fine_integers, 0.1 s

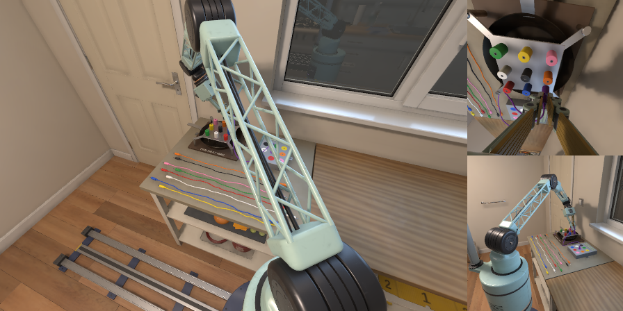R 847 -320 930, -46 -36 -81, 60 -80 2, 10. Base. Camera 48 166 1560, 60 -38 -70, -54 -84 0
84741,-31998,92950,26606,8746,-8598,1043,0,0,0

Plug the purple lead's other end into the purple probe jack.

84601,-32027,92949,26753,8798,-8406,0,-2,-3,3
